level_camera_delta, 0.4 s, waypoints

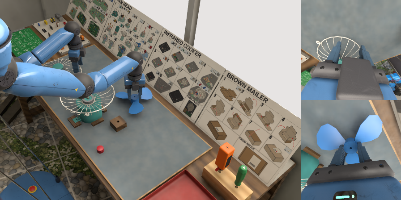R -42 1068 1124, 0 100 0, 99 0 14, 39. L -340 1033 1299, 0 100 -1, -9 -1 -100, 58. Base. Camera 1131, 2 70 72, 100 -3 0

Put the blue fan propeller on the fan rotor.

R521492503500500500490 L500500500 B500500500
